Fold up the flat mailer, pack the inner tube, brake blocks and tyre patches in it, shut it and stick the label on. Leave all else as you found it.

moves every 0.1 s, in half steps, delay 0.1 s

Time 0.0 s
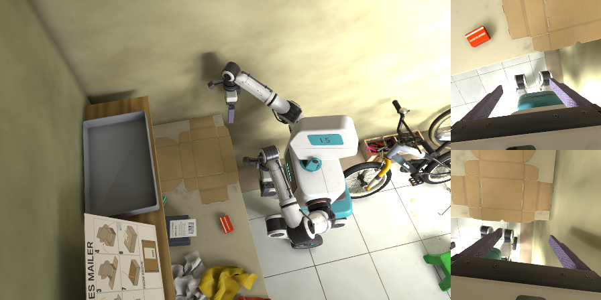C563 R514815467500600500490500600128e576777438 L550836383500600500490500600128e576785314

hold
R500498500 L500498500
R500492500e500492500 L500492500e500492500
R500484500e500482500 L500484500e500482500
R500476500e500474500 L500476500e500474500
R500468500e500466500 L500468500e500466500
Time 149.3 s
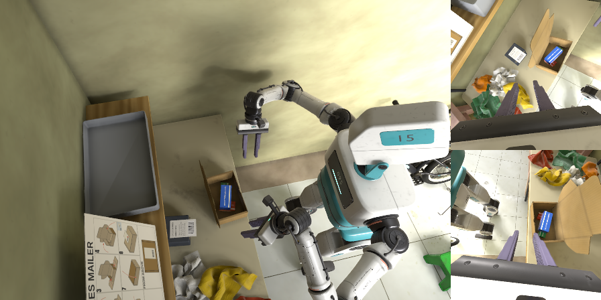C563 R535810399500587451401492486040e579793476 L529779310456589513564521574040e591759247

R457450441500494506500e436468450 L550436471481546491500e535428487
R445462463500494508500e448476455 L552454504478552490500e521430502
R430486494500494508500e466486466 L541484530478552490500e502446520
R418506520498494507500 L508520544483538491500e480478529
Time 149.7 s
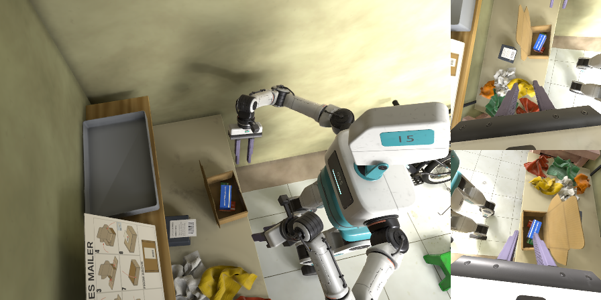C563 R523802391498587451403487481040e568788467 L539769310468594513587524542040e595745247

R416516533498494507500 L467554544492518494500e466512528
R419520539500494508500 L442574537e463524528
R419520539500494508500 L435580535
R419520541500494508500 L436578537
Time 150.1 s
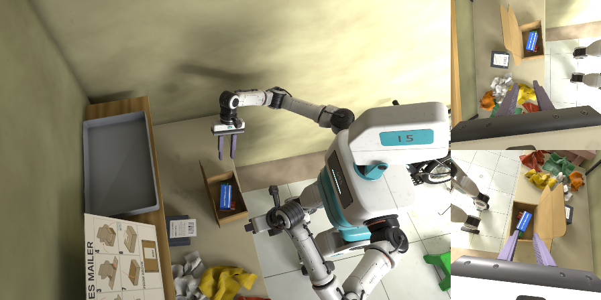C563 R506806399497587450404483476040e564786462 L529783318472595512591523534040e588749254

R419520541501494507500 L434578538
R419520541501496507500 L433576536500500503500
R420520540500496508500 L435576535
R432518535500496508500 L443566530
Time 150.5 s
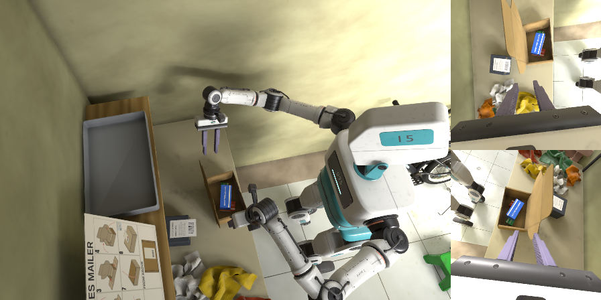C563 R488810407496587450406479472040e559781455 L515800326472595512591523534040e580756262

R448514526501496507500 L458548522
R468508515 L477528513
R485502508 L491510505
hold
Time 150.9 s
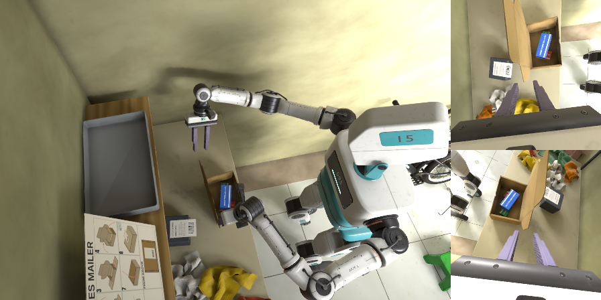C563 R481812411495587450408477470040e556776450 L509807329471595512591524534040e577760266

R499500501
hold
L499500501
Le504478499
Le509458498
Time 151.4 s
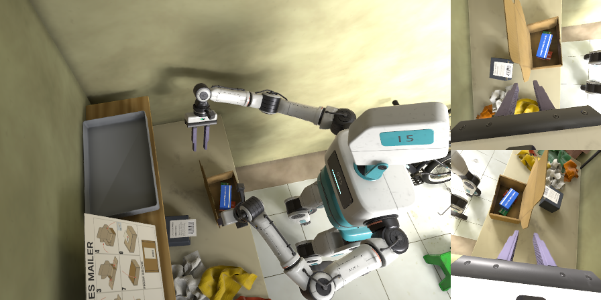C563 R481812411494587450408476470040e556777450 L509807330471595512591524534040e577758266

Le510452499
Le511454501
Le510462502
hold
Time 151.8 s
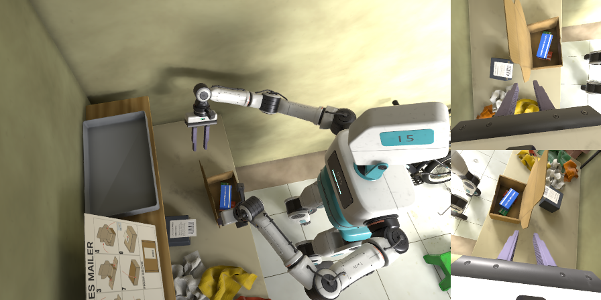C563 R481812411494587450408476470040e556777450 L509807330470595512591524534040e579748266

hold
hold
hold
R499510493500500500492 L497510500500502500492
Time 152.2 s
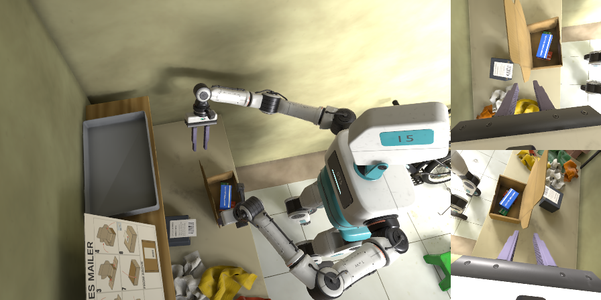C563 R481812411494587450408476470040e556777450 L509807330471595512591524534040e579748266

R497522484499498501500 L494522500499504501500
R494538473500498503500 L487538501499506501500
R493548466500498503500 L484550503499508501500
R493552466500498503500 L483556505499506501500
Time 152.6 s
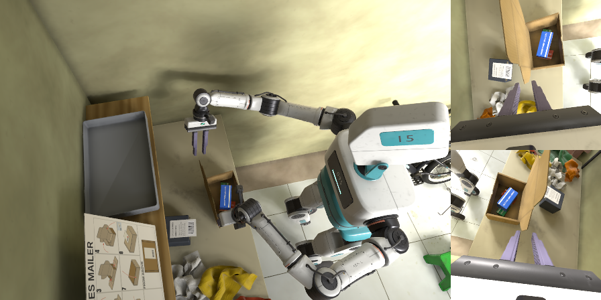C563 R480819406493586450408475469032e556781448 L506814330471595512592525530032e578752267

R494550470499498501500 L483556508499504501500
R497548473 L484554506e490522512
R497544473 L484550506e491516514
R497536479 L488536505
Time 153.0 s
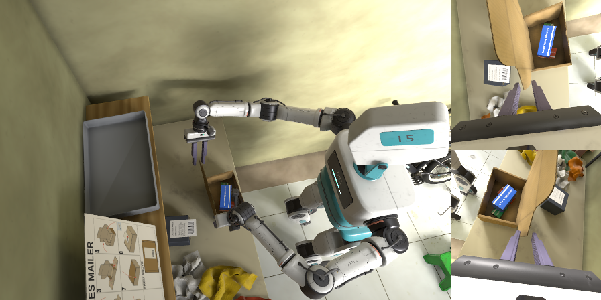C563 R479830400494586449409474468032e556786445 L503826331470595512593525528032e575757270

R496524487 L493526504
R499512493 L496512501
hold
hold
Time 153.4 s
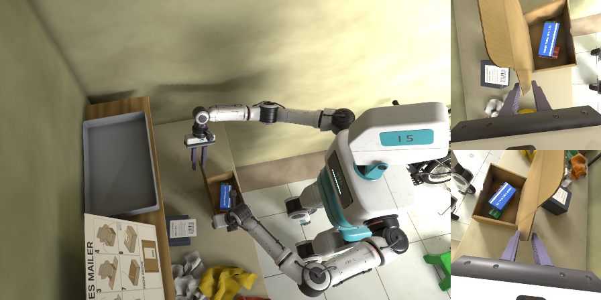C563 R478833398493586450409474468032e556788444 L502830332470595512593526528032e575759271

R500498500
hold
L500500500
R499498501
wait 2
R499500499
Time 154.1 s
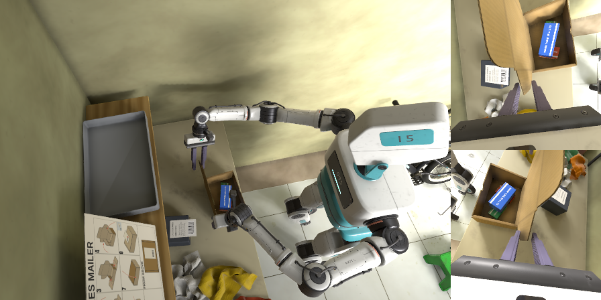C563 R478833398493586449409474468032e556787444 L502829332470595512593526528032e575759271

hold
hold
R520504507500500500468 L520504507500500500468
R538508512 L536508513
R533506513 L532504511
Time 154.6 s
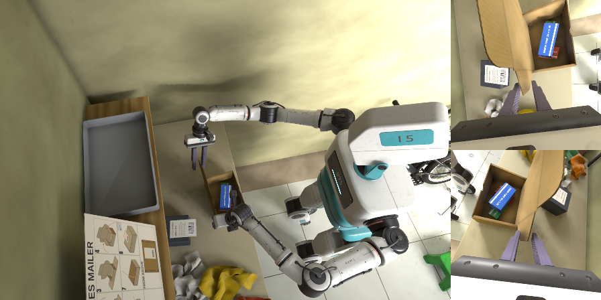C563 R481834399493586450409474468032e559791449 L504830333470595512593526528033e576759269

R518502505 L517502506
R506502500 L508504503
R504502499
R503500500
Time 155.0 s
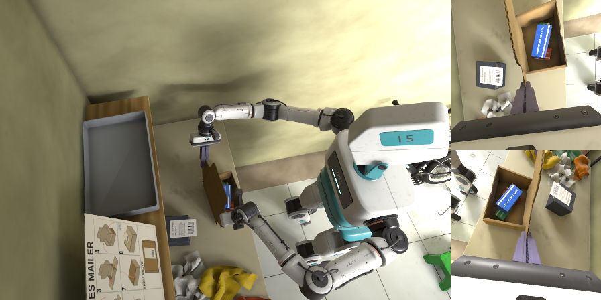C563 R484834400493586450409474468002e560793451 L508831334470595512592526528002e576758268

L501502501500500500500
hold
hold
R504500499497510500500e512504519 L504502502503490500500
R510502499493524498500 L507504505504478502500
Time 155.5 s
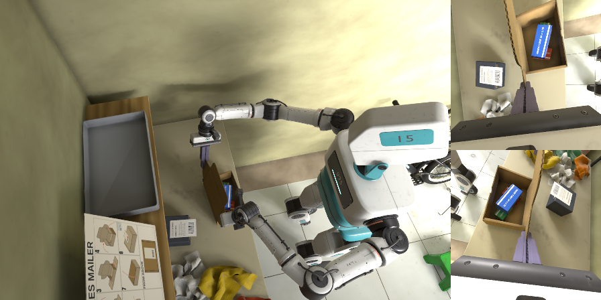C563 R485834400493586450408474469002e561793453 L508831334470595512592526529002e576758268

R515504502490538498500 L512504508508462503500
R520504501486550497500 L518506511513448505500
R523506498485556495500 L518506514515440505500
R526506496485558495500 L516506515515440505500e495494513
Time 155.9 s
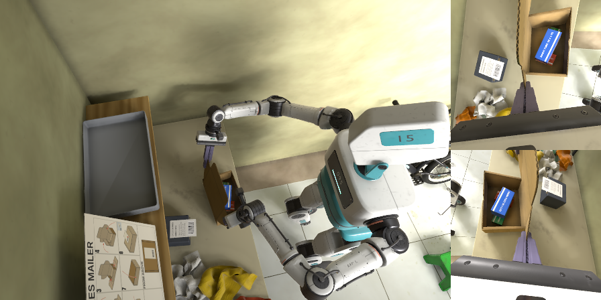C563 R488835400478582447403475502002e572800465 L511832335463592509577526559002e576758267

R523506493485558495500 L513506518515440505500e492492521
R523506490483558496500 L512506519515440505500
R522506488483558496500 L510504520515440505500
R520506487483558496500 L509504522517440506500
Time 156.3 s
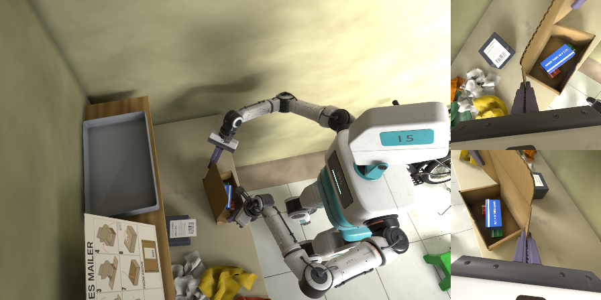C563 R493837399457576452414481547002e583805473 L514833339456590501542520589002e574758272

R519506485482556498500 L506504522517440506500
R518506484482556498500 L503504524517440506500e484506547
R515506481482556498500 L500504524515440508500
R512508481480554499500 L500504521517444509500
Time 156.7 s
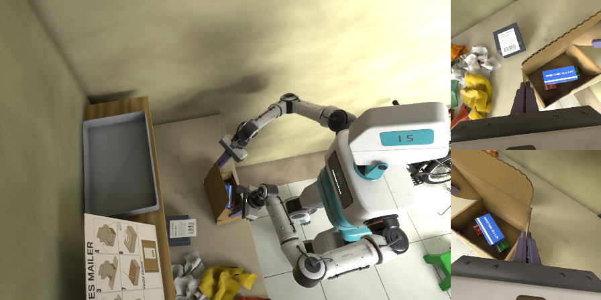C563 R497837396440572466443491581002e587812471 L515834344452587491497509600002e571759282

R512512484480546508500 L502508520513452518500
R513518488478536517500 L505514517507462526500
R513524496479520530500 L512522513497478535500
R513528502483506540500 L518528508491492541500e494516546
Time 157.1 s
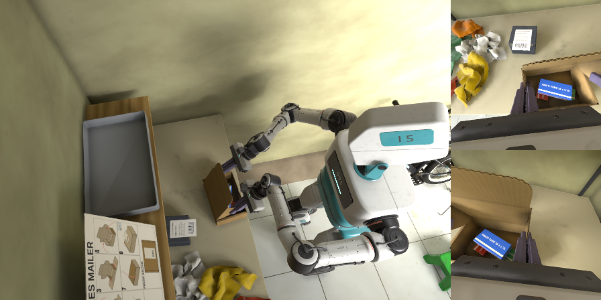C563 R500840393424561476472502596002e596823466 L516836348443579480464498593002e569764292

R510524505488500535500 L515524505490500533500
R506516503493500522500 L508514503493500520500
R501510501 L504508502497500508500
R501506501500500503500
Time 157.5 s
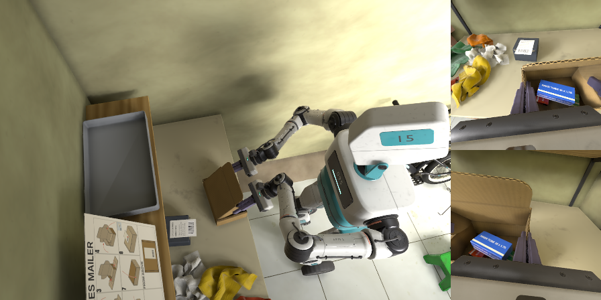C563 R502844393413541473472503596002e609828468 L519841349427563474464497593002e568767298

hold
hold
L500498500501500499536
hold
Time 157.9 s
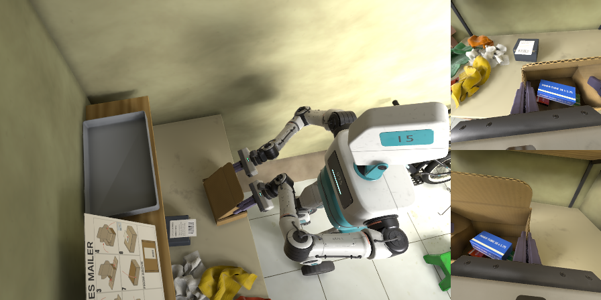C563 R502844393413541473472503596002e609828468 L519841349427563474464497593002e568767298

hold
hold
hold
hold
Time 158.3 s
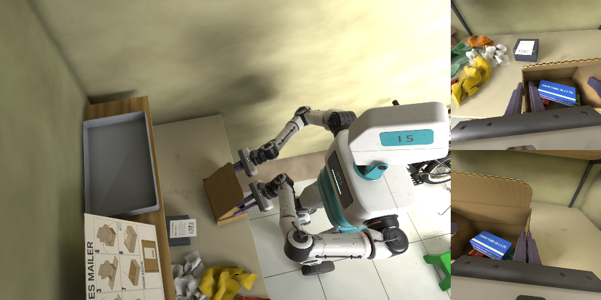C563 R502844393413540473472503596002e609828468 L519840349427563474464497593037e568766298

L500502500
hold
L501500501
L511490503
L525478510
L543460515
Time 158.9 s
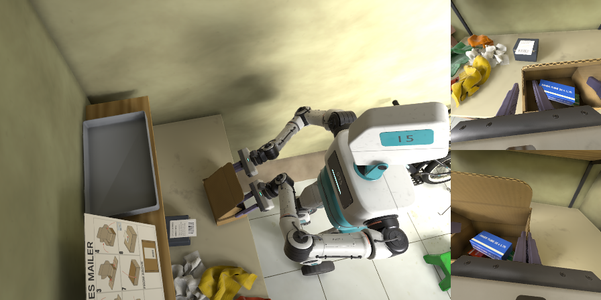C563 R502844393413540473472503596002e609828468 L521839349427563474464496593038e568765298

L556444520497504500500
L551426527489520494500e505446506
L543412529479536486500e512422495
L535404530473546482500
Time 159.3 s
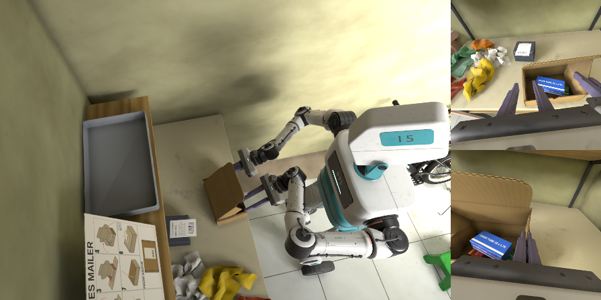C563 R502844393413540473472503596002e609828468 L531825354426564479474502597038e569754299

R500502500 L530404530471552480500
L513414526471554480500
L496428520471552480500
L478444515471552480500
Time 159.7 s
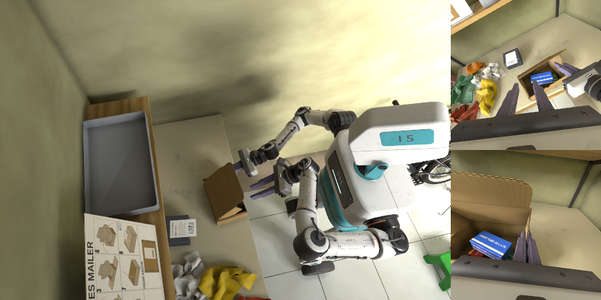C563 R502844393413540473472503596002e609828468 L536806360431572492514524596038e574741292

L465456513470554482500
L460464509470554482500
L459470505471554480500
L453496499471556480500
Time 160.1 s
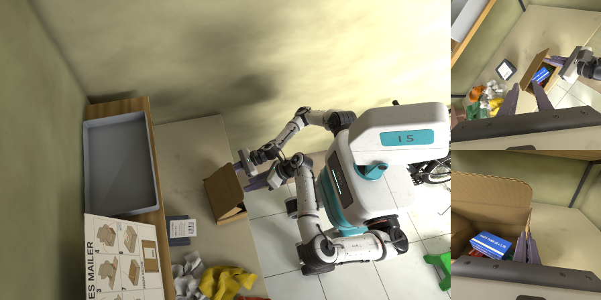C563 R502844393413540473472503596002e610828468 L529796363441581501554538575038e575739287

L448526496470556482500e493518501
L444548492470554482500
L449558492472550485500
L485564498482536489500
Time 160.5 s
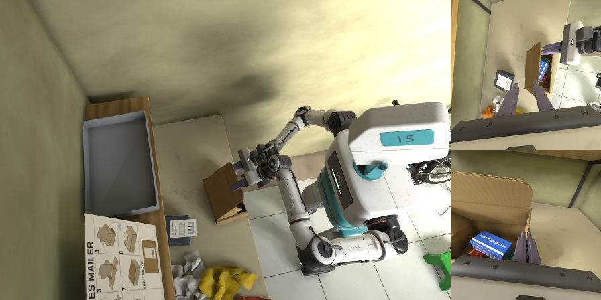C563 R502844393413540473472503596002e609828468 L518802361456590504583540538038e573745289

L521568508492518494500
L527568508497506494500
L514568506500502492500
L496566498502500490500e493530501
